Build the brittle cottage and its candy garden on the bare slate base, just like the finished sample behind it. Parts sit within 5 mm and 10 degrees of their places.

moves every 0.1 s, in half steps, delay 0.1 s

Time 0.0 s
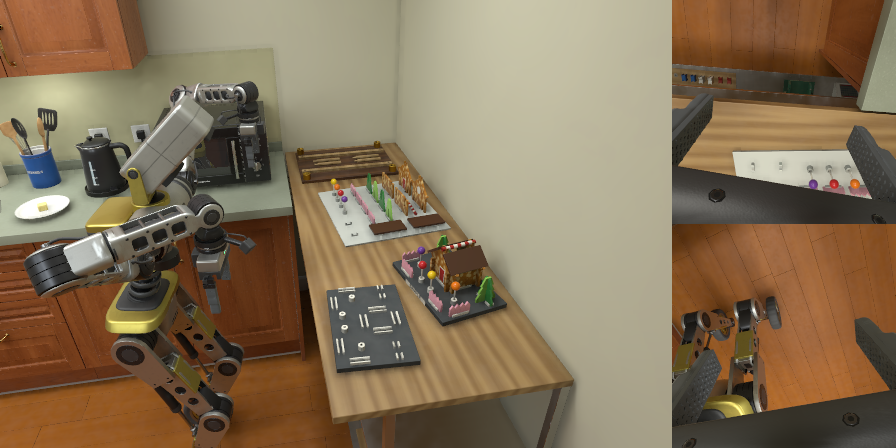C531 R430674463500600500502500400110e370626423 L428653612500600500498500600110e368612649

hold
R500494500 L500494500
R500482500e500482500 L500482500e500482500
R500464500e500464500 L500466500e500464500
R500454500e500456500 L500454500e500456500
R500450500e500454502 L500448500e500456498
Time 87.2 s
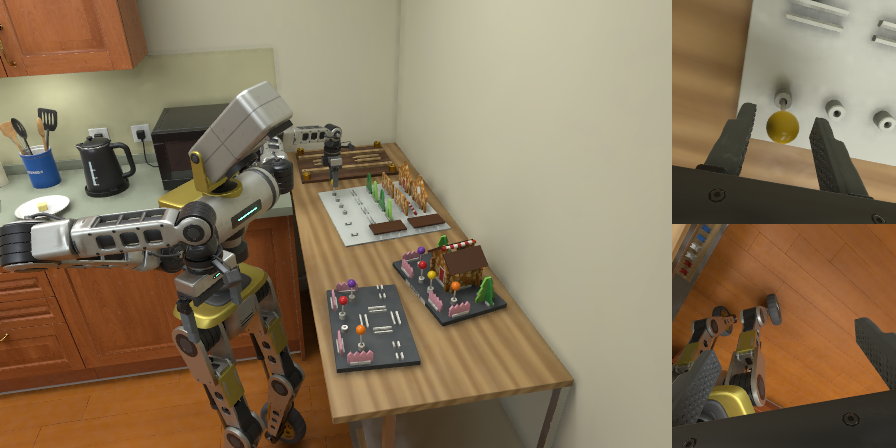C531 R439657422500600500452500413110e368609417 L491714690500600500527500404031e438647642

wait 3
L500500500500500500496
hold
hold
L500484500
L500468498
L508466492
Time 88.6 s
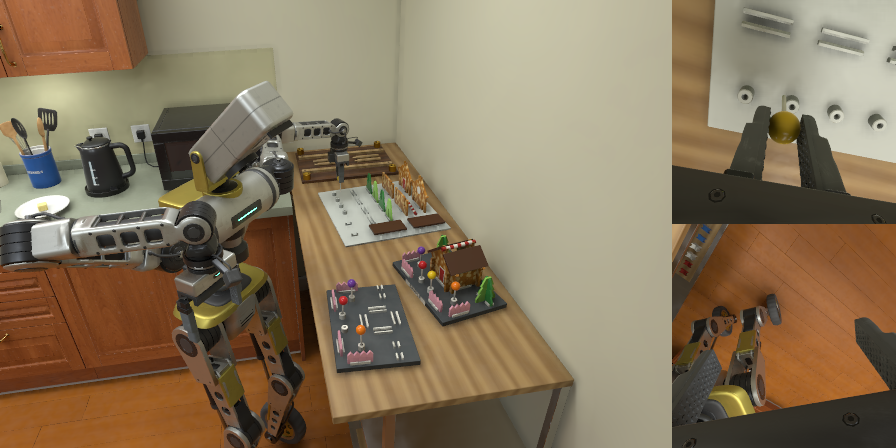C531 R439657422500600500452500413110e368609417 L500706676500600501526501403023e437642641

L533484396498502500500
L529486396498502500500e496494498
L525484394498502500500e502500500
L523484394498502500500
L521486394498504500500
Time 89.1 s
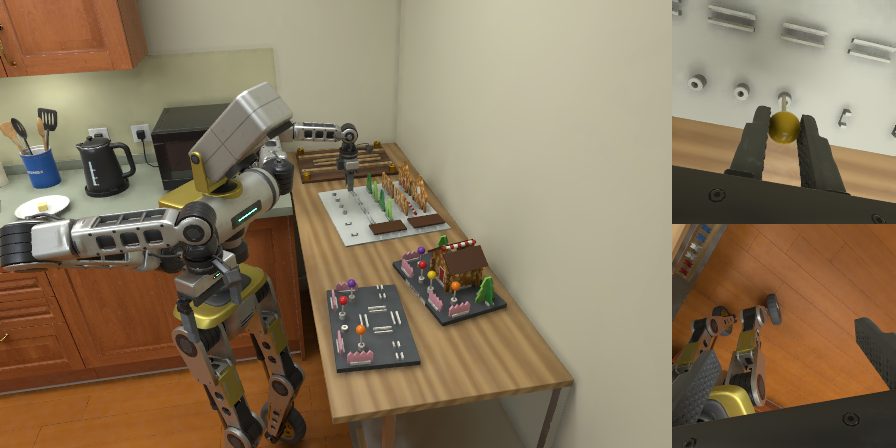C531 R439657422500600500452500413110e368609417 L507701647500600500524500403023e436639641

L519486392
L517486392500502500500e526500506
L515486394500502500500e538504506
L513486394e546502505
L511486392498502502500e558500505
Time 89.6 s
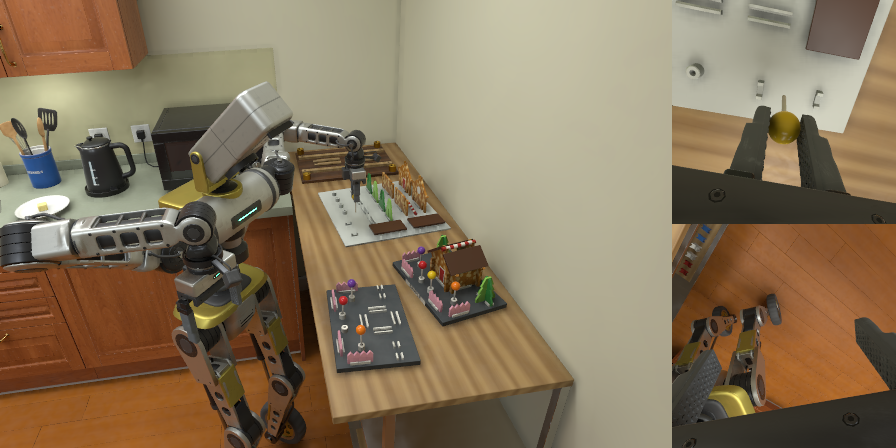C531 R439657422500600500452500413110e368609417 L512697617500600501521501402023e445639642

L511488392e566502505
L509488392498502500500e576512501
L507488392500504500500
L507488392
L505488392
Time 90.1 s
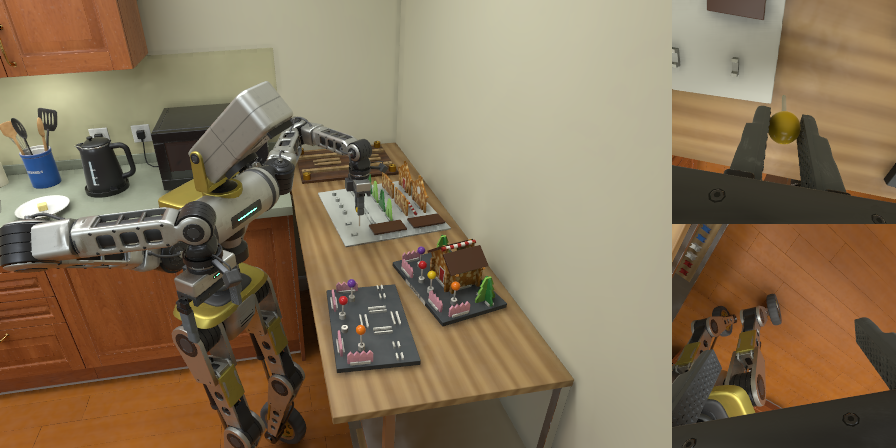C531 R439657422500600500452500413110e368609417 L514694587500600501519501402023e468641642

L503490392498502500500
L501490390
L501490390500502500500
L501492390
L499492390500502500500
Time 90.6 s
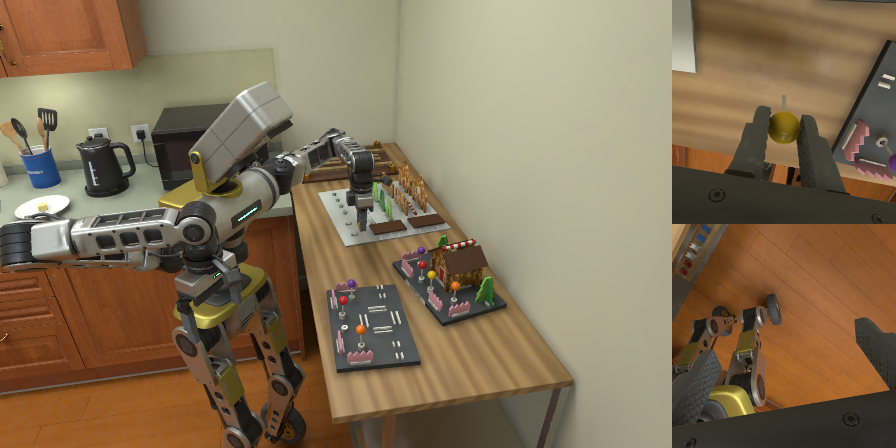C531 R439657422500600500452500413110e368609417 L515691557499600500517501401023e501650626

L495492390e597520395
L495494390498502500500
L493496390498504500500
L489498390e555494387
L487498390498502500500e541470389
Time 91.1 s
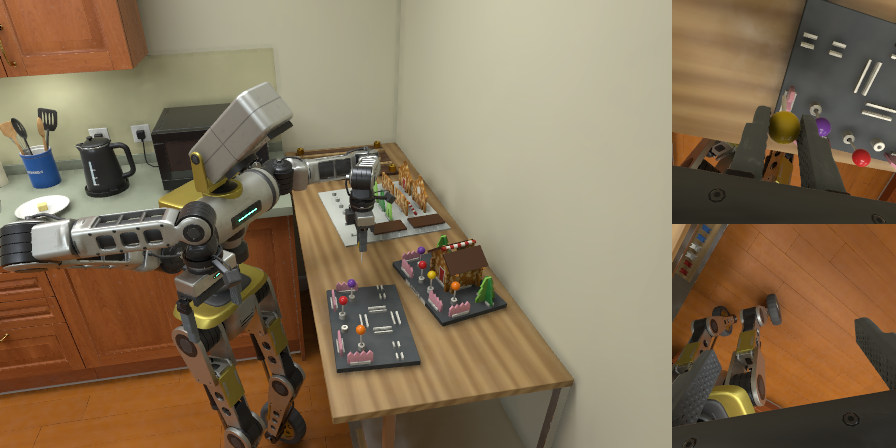C531 R439657422500600500452500413110e368609418 L513690527499600500515501401023e522653596

L485500392498502500500e531468394
L481506392498504500500e521482392
L477512394
L473520396500502500500
L467532404500502500500
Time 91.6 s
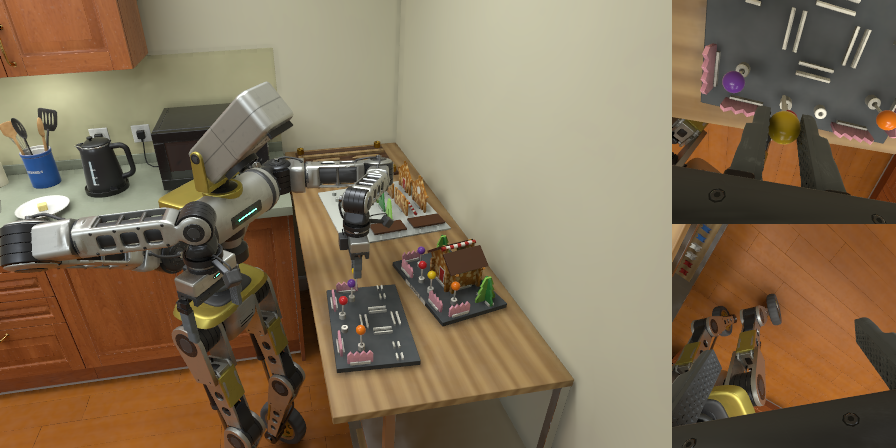C531 R439657422500600500452500413110e368609417 L507692497499600501512501401023e527649565

L465546426498502500500
L467558450498502500500
L478554476498502500500
L490540492
L498520498
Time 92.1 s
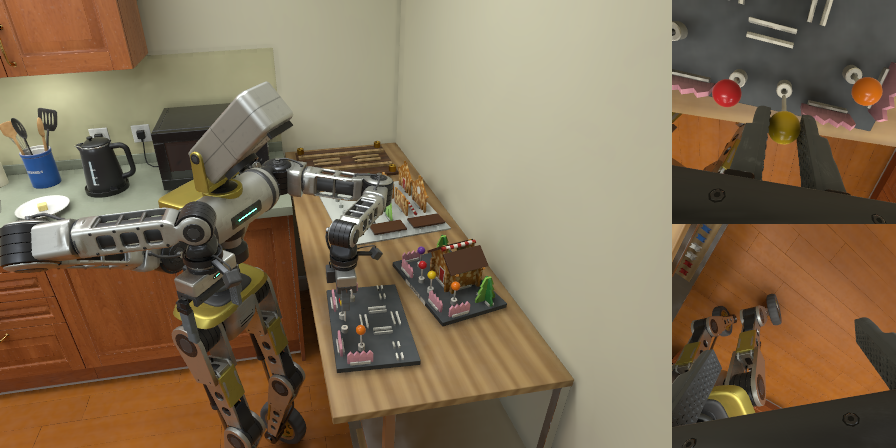C531 R439657422500600500452500413110e368609417 L500705485499600500511500401023e525656553

hold
hold
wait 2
L498506502
L498512502
L500520502
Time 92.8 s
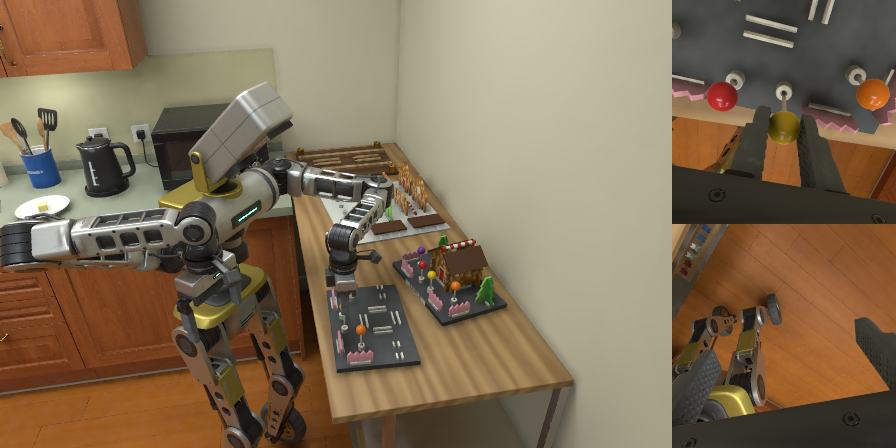C531 R439657422500600500452500413110e368609417 L500707485499600500511500401023e525657553

L500526500
L500522500
L500516500
hold
hold
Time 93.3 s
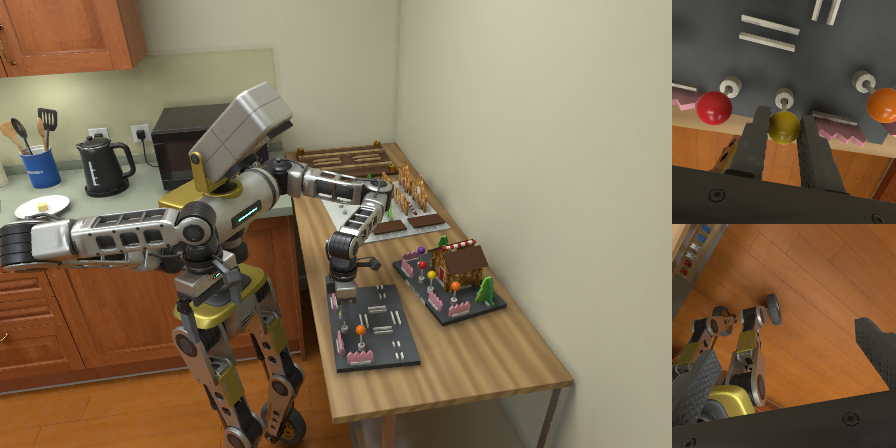C531 R439657422500600500452500413110e368609417 L500712485499600500511500401023e525659553

hold
L500500500500500500516
hold
hold
hold
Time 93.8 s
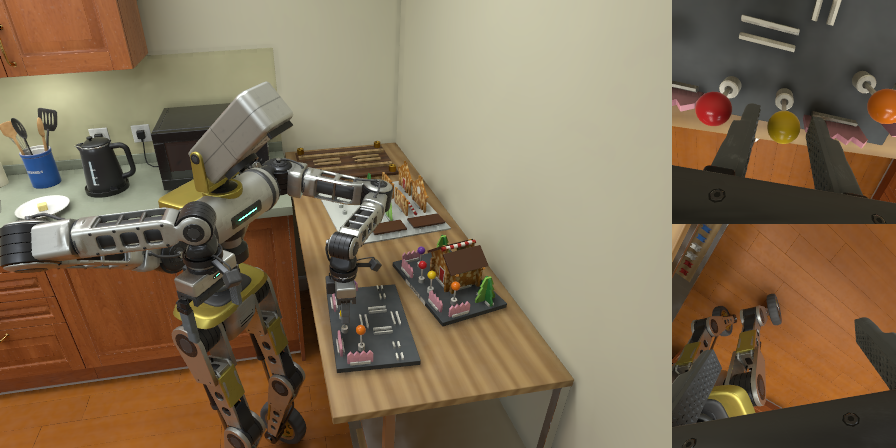C531 R439657422500600500452500413110e368609417 L500711485499600500511500401039e525659553

hold
hold
L500482500
L500464504
L504458522
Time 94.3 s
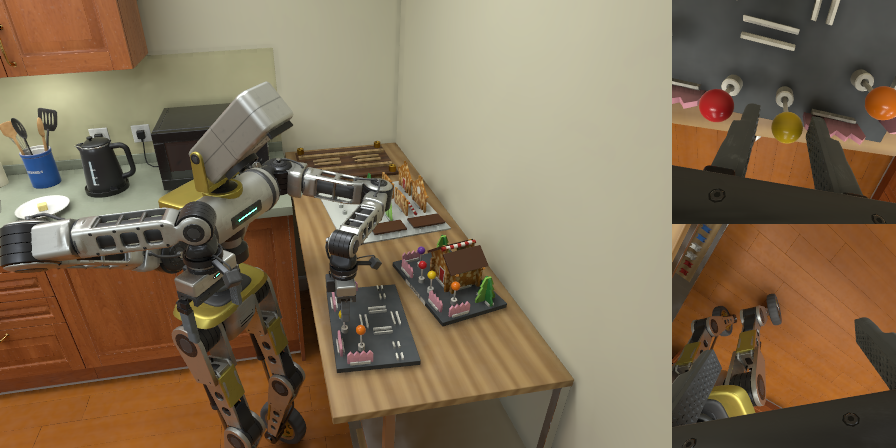C531 R439657422500600500452500413110e368609417 L500708486499600500511500401039e525657553

L511462544
L517470572
L521478594500498500514
L523488606500496500500
L523492608
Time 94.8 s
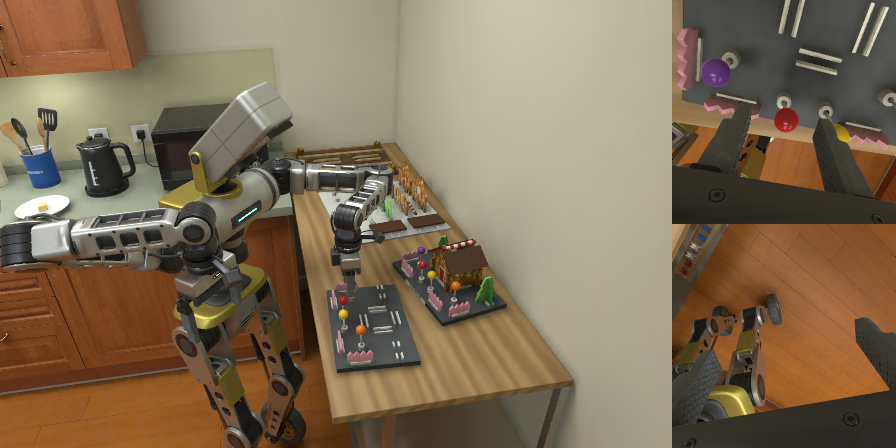C531 R439657422500600500452500413110e368609417 L505700506499600499513499401053e527654575

L523496608502498502500
L523498608502496502500
L523498606
L523500606500498500500
L523502608500498500500
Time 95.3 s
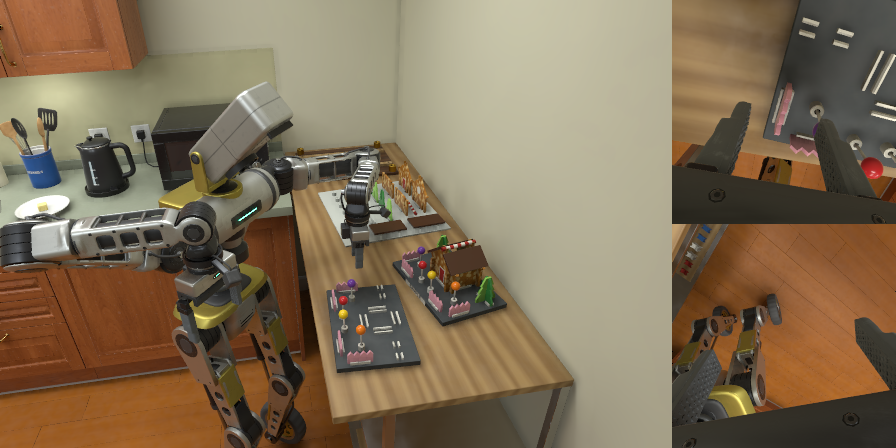C531 R439657422500600500452500413110e368609417 L511700536499600499515499401053e516653608

L523502608502496500500
L525502608
L525502608502496500500
L523502608
L523502608500498498500
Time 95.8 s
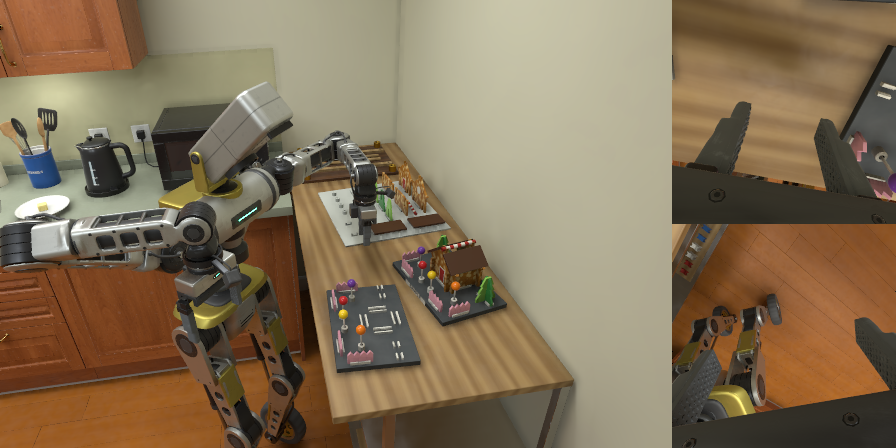C531 R439657422500600500452500413110e368609417 L518700566499600500518500402053e491648633

L525502606500498498500e409486547
L525504606500496500500
L525504606
L523504608502498500500
L523504608502498500500
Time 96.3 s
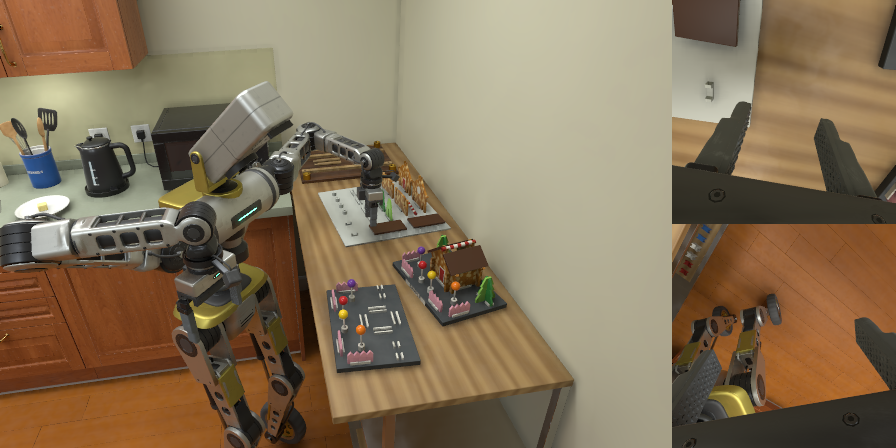C531 R439657422500600500452500413110e368609417 L524701595499600499521500402053e469644642

L523504608502496500500e456496509
L523506606e466502506
L525506606500498498500e480498502
L525504606500498498500e486500502
L523504608502496500500
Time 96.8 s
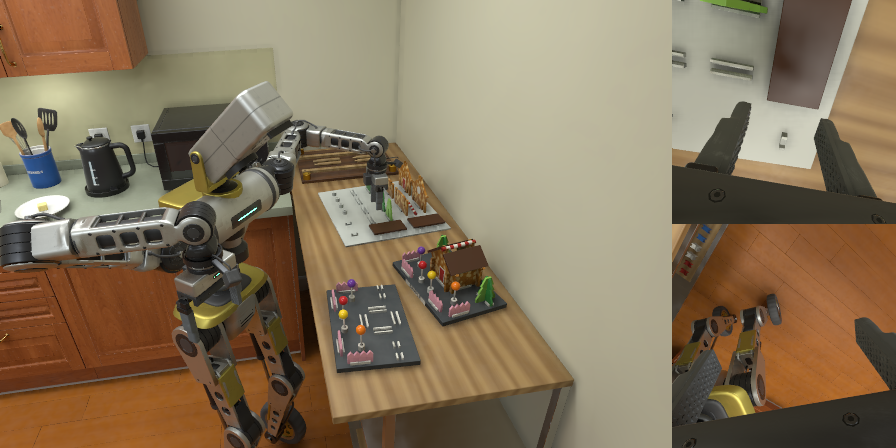C531 R439657422500600500452500413110e368609417 L531702625500600499523499403053e461644643

L523506606
L525506604502498498500
L523506600500498498500
L521506590500498500500e528510496
L517504566
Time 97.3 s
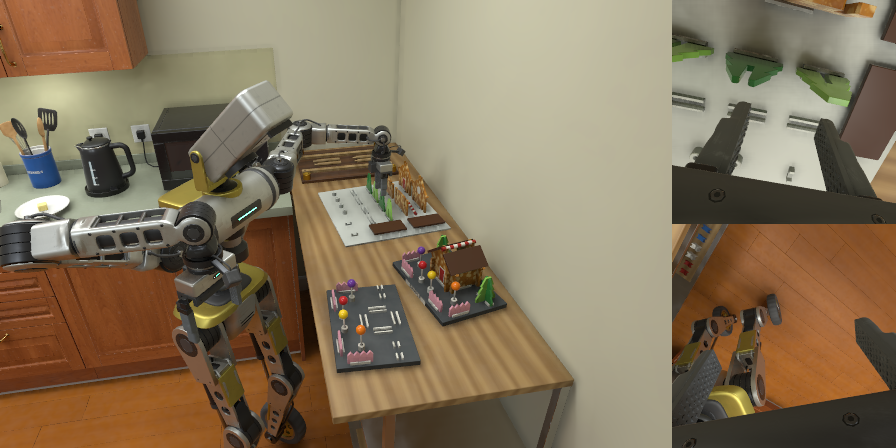C531 R439657422500600500452500413110e368609417 L537704653500600499526499403053e466644642

L513502540
L506500518
hold
hold
hold
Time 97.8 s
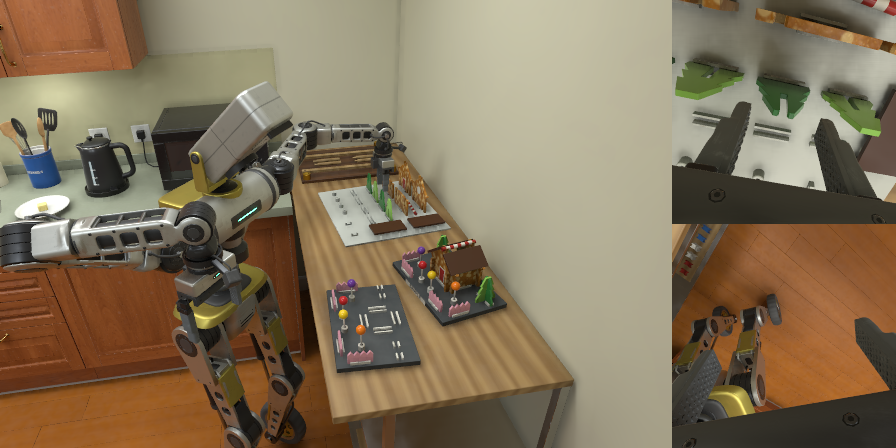C531 R439657422500600500452500413110e368609417 L538704659500600500526500403053e468645642

hold
L500516500
L498532500502500498500
L500538500
L500538500
L500532500
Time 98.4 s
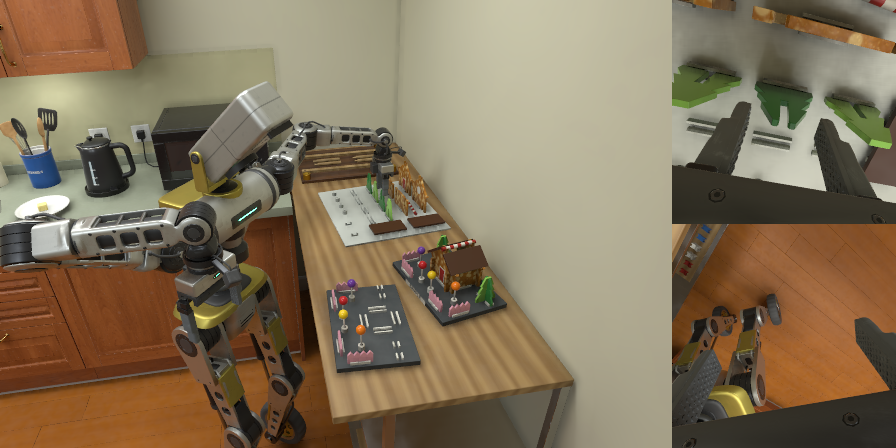C531 R439657422500600500452500413110e368609417 L538711659501600500526500403053e469645642

L500524502
L500514500
L500508500
hold
hold
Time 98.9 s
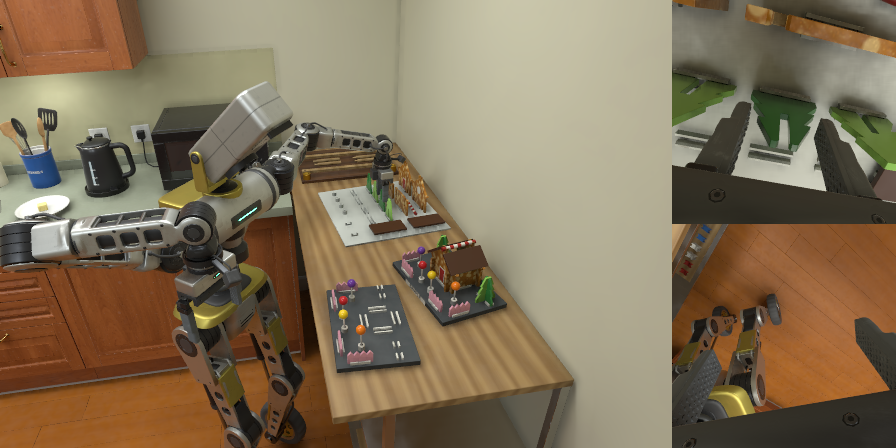C531 R439657422500600500452500413110e368609417 L538716659501600500526500403053e469645642

L500500500500500500497
hold
L500500500500500500497
hold
L500500500500500500497
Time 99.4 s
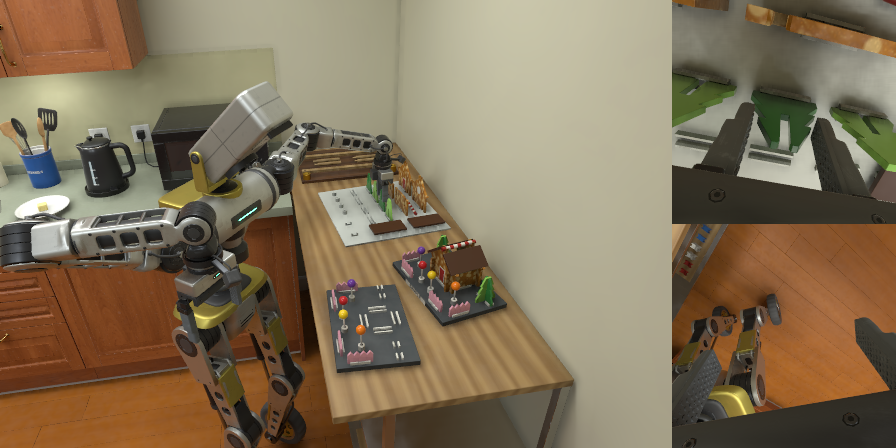C531 R439657422500600500452500413110e368609417 L538716659501600500526500403048e469645642

hold
L500500500500500500497
hold
L500500500500500500497
hold
hold
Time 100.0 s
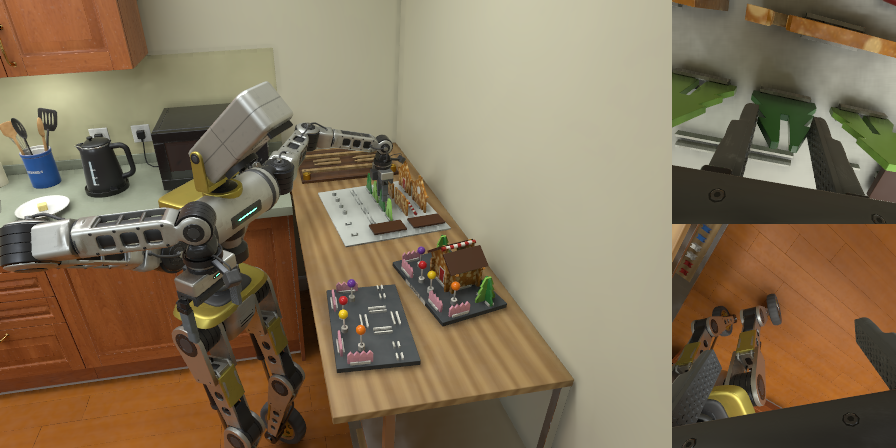C531 R439657422500600500452500413110e368609417 L538716659501600500526500403040e469645642

hold
L500482500500500500497
L500460498
L500432494e488498502
L500412488e490498502
L500412464e494496502
